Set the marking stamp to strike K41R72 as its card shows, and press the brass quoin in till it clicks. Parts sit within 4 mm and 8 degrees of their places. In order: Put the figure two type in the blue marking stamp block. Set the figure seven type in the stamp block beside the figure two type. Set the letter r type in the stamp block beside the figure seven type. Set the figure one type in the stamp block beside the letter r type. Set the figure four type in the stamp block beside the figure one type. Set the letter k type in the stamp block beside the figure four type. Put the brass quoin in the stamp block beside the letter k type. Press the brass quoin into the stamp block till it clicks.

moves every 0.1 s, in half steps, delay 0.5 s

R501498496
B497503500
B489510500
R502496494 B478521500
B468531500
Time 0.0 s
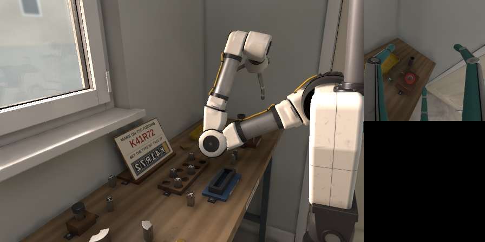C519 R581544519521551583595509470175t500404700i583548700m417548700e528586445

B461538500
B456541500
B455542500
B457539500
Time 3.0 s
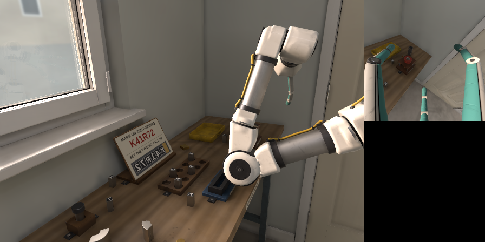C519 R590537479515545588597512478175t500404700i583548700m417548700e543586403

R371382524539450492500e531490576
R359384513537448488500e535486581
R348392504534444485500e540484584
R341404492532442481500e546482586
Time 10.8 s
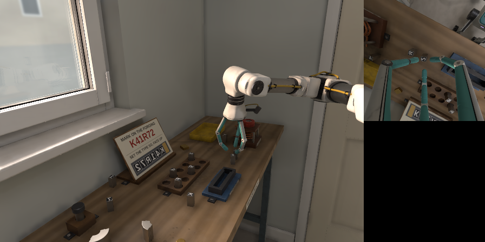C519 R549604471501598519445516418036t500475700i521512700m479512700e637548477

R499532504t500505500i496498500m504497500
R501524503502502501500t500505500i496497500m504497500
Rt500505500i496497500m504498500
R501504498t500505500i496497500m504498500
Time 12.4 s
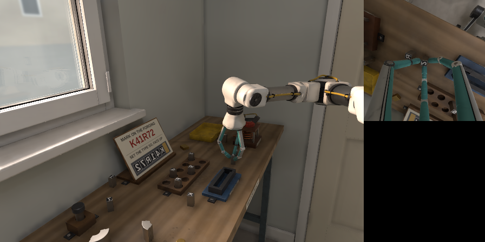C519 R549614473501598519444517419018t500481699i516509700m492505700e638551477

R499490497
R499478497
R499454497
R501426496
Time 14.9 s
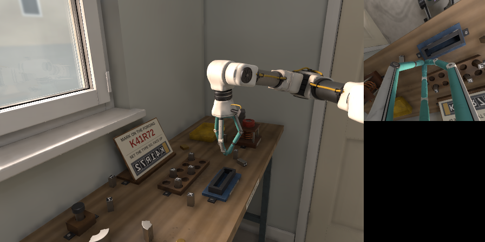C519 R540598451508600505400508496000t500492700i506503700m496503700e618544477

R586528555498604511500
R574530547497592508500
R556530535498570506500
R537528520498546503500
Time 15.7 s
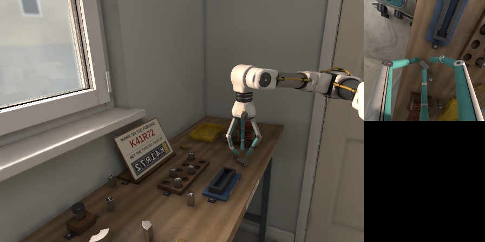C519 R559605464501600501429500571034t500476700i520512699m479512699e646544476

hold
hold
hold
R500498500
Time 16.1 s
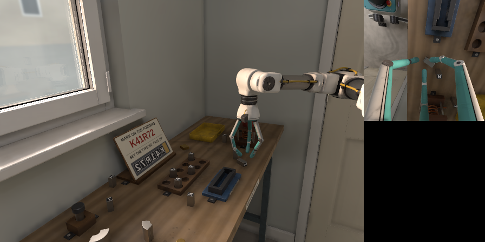C519 R562608466500600500441500581034t500476700i520512699m479512699e653544474

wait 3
R499502497502504501500
R501510496502508501500
R501524496502512501500
R502536497500512500500
R501544498500510500500
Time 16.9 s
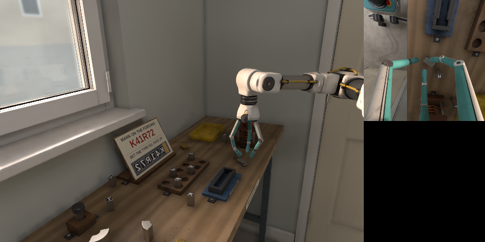C519 R562608466500600500441500581034t500476700i521512699m479512699e653544474

R501546498500508500500
R501538498
R499528497
hold
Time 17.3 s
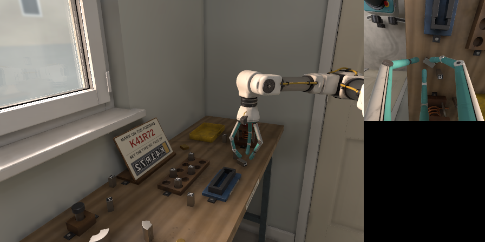C519 R562611466500600500444500583034t500476700i521512699m479512699e653544474

hold
hold
Rt500503500i498499500m502499500
R502498497t500505500i496498500m504498500
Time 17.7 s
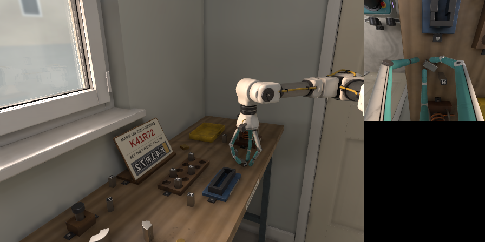C519 R562619466500600500448500585034t500476700i521512699m479512699e654546474

Rt500505500
Rt500505500i496498500m504498500
Rt500504500i496498500m504498500
hold
Rt500502499i497499499m503499499
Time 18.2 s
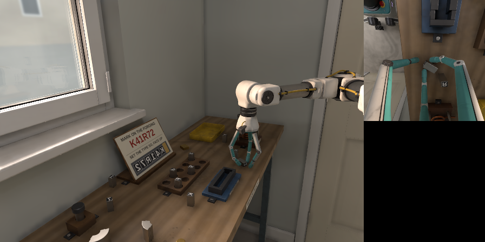C519 R562619466500600500448500585034t500477700i520512699m480512699e653546474

Ri498499499m502499499
hold
hold
hold
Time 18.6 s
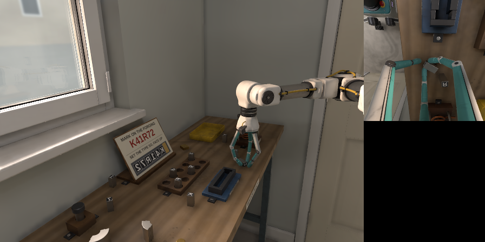C519 R562620466500600500448500585022t500484700i516509699m484509699e654546474

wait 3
R498494499
R498488499
R497478501
R496470502
R497464505
R496460507
R496458507
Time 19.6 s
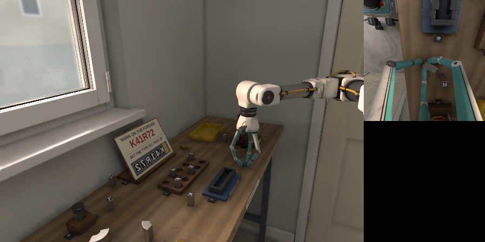C519 R562619466500600500448500585020t500486699i515508699m485508699e654546474

R494460506
R495468504
R496476502t500501500i498499500m502499500
hold
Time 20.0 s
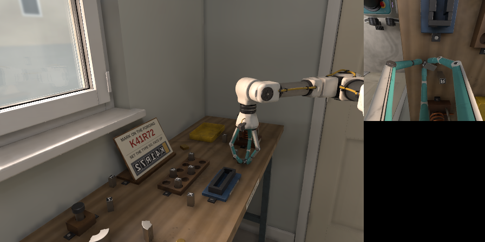C519 R562616467500600500448500585020t500486699i515508699m485508699e653546474

Rt500499501i501501501m499501501
Rt500501500i498499500m502499500
Rt500499501i500500501m500500501
hold
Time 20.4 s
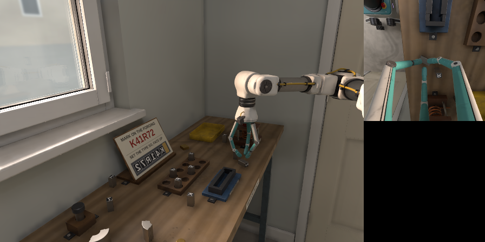C519 R560610469500600500448500585017t500486699i514508699m486508699e652545474

hold
R504492491t500494500i505503500m495503500
R507488486t500491500i508505500m492504500
R512490479m493504500
R514494476i504502500
R509498480
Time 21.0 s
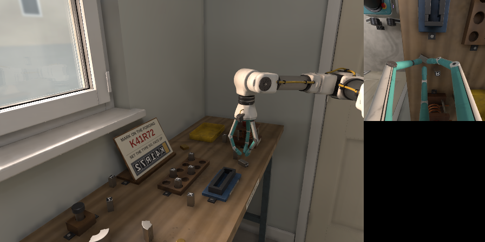C519 R560609469500600500448500585016t500485700i513507700m487507700e652545474

R504498486
R502498494500502500500
R501498496
hold
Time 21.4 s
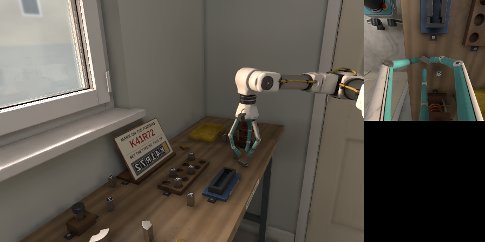C519 R561608467500600500448500585034t500477700i520512700m480511700e652544474

hold
R502504497500498500500
R503512495
R506526494501496498500
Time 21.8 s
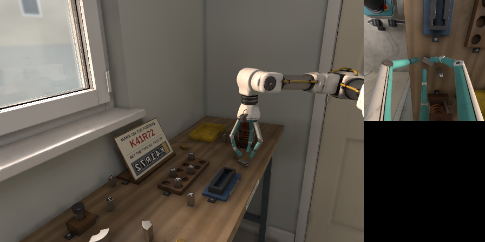C519 R562608465500600500448500586034t500476700i521512700m479512700e653544474

R506536494501496498500
R504544493
R503544495
R502538497
R502528497
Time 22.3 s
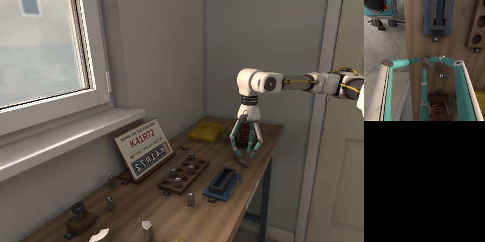C519 R562609465500600500448500585034t500476700i521512700m479512700e653544474

hold
R499506497
hold
Rt500504500i497498500m503498500
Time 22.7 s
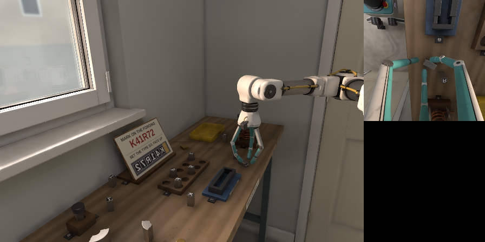C519 R563615465501600500447500585035t500476700i521512700m479512700e654546474

Rt500506500i495497500m505497500
Rt500506500m505497500
Rt500505500i495497500m505497500
Rt500504498i495497498m505497498
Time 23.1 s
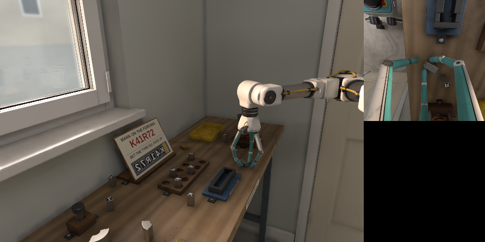C519 R563619465501600500447500585035t500476700i521512700m479512700e654546474

Rt500506498i492496497m507496497
Rt500501500i497499499m502499499
Rt500498501i497500500m502501500
Rt500497501
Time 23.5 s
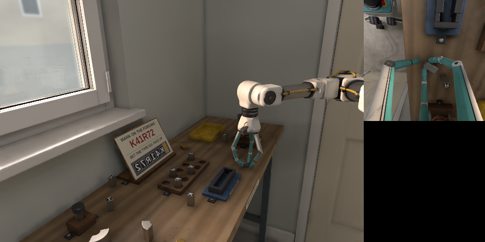C519 R563619465500600500447500585024t500482700i517509700m484509700e654546474

Ri496500500m504501500
Ri496500500
Rm505500500
Ri495500499
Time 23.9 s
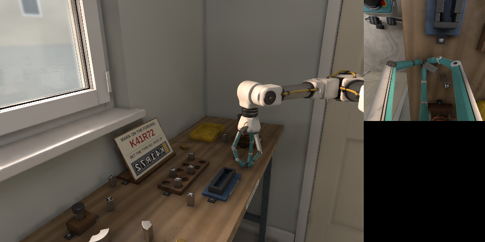C519 R563619465500600500447500585017t500488698i515507699m485506699e654546474

Rm505499499
Rm506499499
Ri494499498m506499498
hold
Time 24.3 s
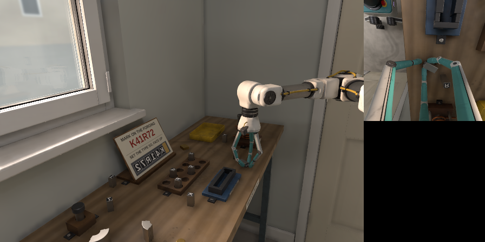C519 R563619465500600500447500585020t500485699i515508700m485508700e654546474

Rm506499498
Ri493499498m507499498
R501496498
R501492498
R500488500i492499498
R497480501m508498498e504488501
R496474502m508498497
R495468504i491499497
R497466505500498500500m509498497
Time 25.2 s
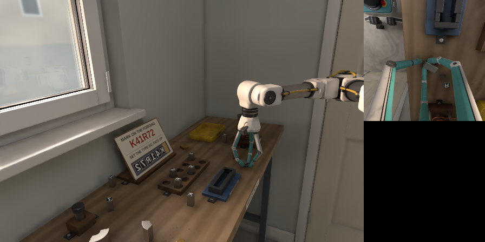C519 R563619465500600500447500585019t500485699i515508700m486508700e654546474

R497464505i491498497
R495464504
R495466504i490498497
R496472502m510499497
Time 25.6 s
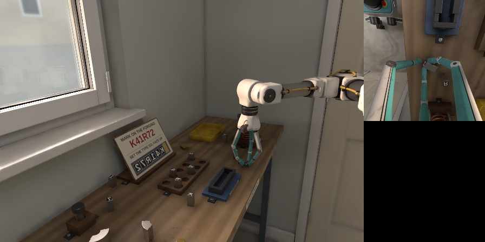C519 R563617465500600500447500585019t500485699i515508700m486508700e654545474

R496478502
hold
R501490498i489498497m511499497
R501494498
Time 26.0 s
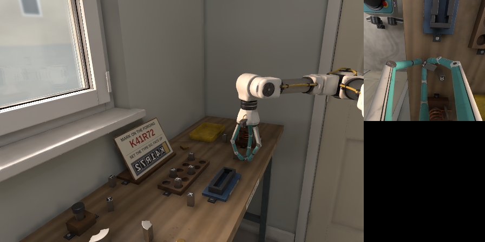C519 R562612466500600500446500584019t500485699i514508700m486507700e653544474

hold
hold
Ri488498497
Rm512498497
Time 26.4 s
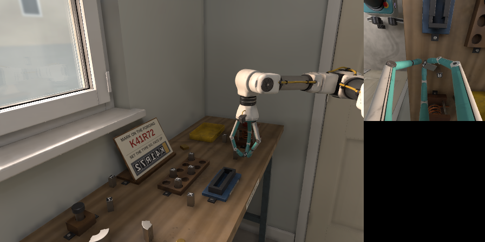C519 R562609467500600500446500584019t500485699i514508700m486507700e652544474

hold
hold
Ri488498496
Ri487498496m513498496
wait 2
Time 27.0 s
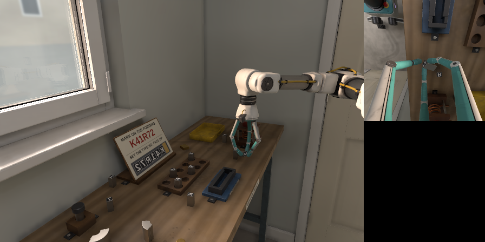C519 R562609467500600500446500584018t500485699i514508700m486508700e652544474

R499496497497500498500
R498496496492500494500m514498496
R497498498483500489500i486498496
R496498499475500483500
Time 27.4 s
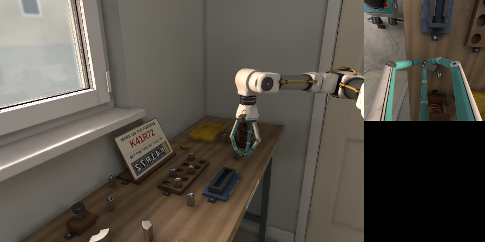C519 R562609467500600500446500584018t500485699i514507700m486507700e652544474

R496500499467500480500
R494500498462500477500
R494500498461500476500i486498495m515498495
R494500498462500474500i485498495
R494500498462500474500
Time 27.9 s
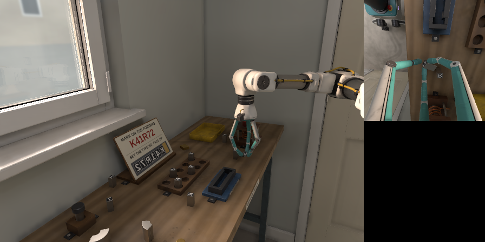C519 R562609467504600495446507584018t500485699i514508700m486508700e651544475

R495502497460500473500m515498495
R495502497459500475500
R495504497459500475500m516498495e428508503
R493504496462500477500i484498495e427498501
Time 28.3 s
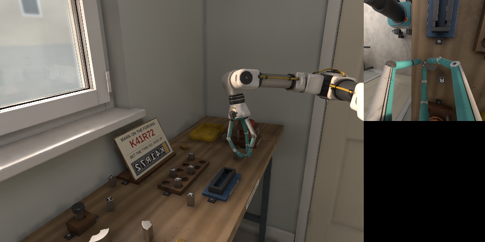C519 R561609466516595475448530580018t500485699i514507700m486508700e642545476

R495504497465500477500e428480500
R496502495473500482500e438474499
R498500496480500487500e451474498
hold
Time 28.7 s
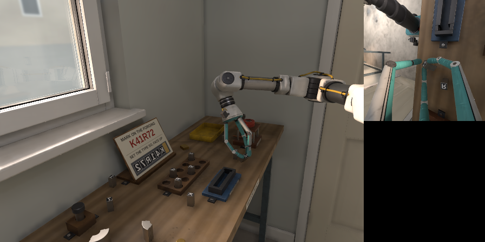C519 R561609465529584455455554571018t500485699i514508700m486508700e631548477

R501496498m517498495
Ri483498495
hold
Rm517497494
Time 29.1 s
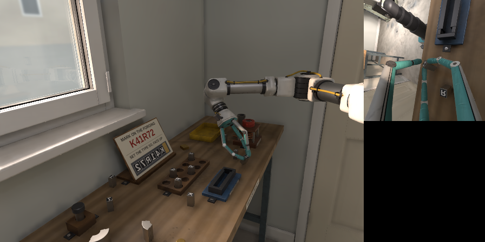C519 R561609463539570440462571559018t500485699i514508700m486508700e621546478

hold
R502500494i483497494
R504504491
R507510490i482497494m518497494
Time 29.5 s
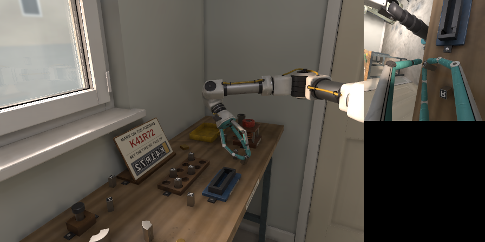C519 R561609463540567438464574556018t500485699i514508700m486508700e618544477

R507514490
R504514493
R501510498
R499504502i482496494
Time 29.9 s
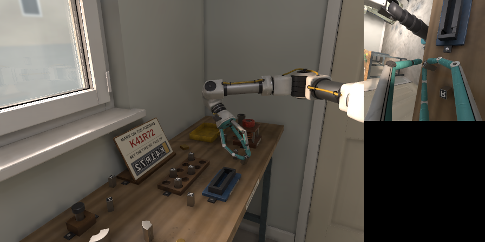C519 R561609463540567438464574556018t500485699i514508700m486508700e618544477

R494500506
R492498509i481496494m519497494
R491498511
R492500512
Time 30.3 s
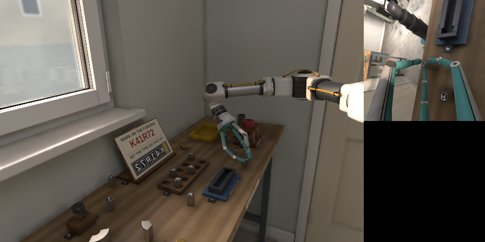C519 R562612462540567438464574556018t500485699i514508700m486508700e618544477

R494498508m519496494
R496498507
hold
hold
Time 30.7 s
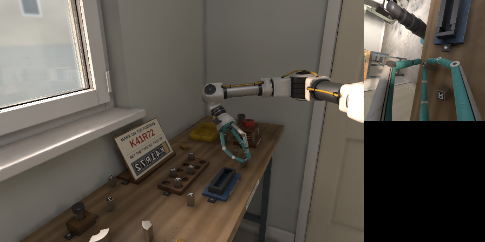C519 R561612464540567438464574556018t500485699i514508700m486508700e617545477

Ri480497493
hold
Rm520497493
hold
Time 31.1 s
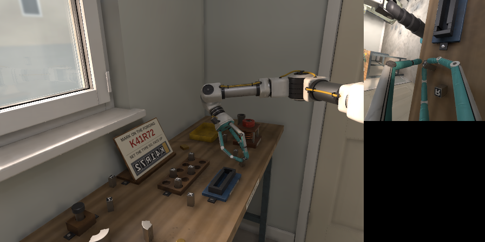C519 R560613466540567438464574556018t500485699i514507700m486507700e615545477

Ri479497493
hold
R498498499
R498500503
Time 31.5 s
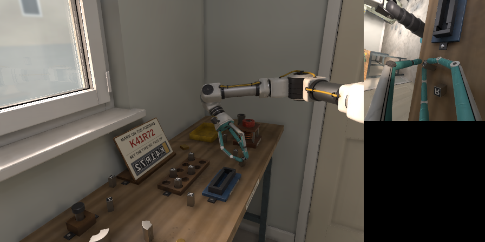C519 R560613466540567438464574556018t500485699i514507699m486507700e615545477

R494500508m520498493e479496498
R492500512e475496498
R491500511m520498494e476492496
R493500507i478498493e478496497
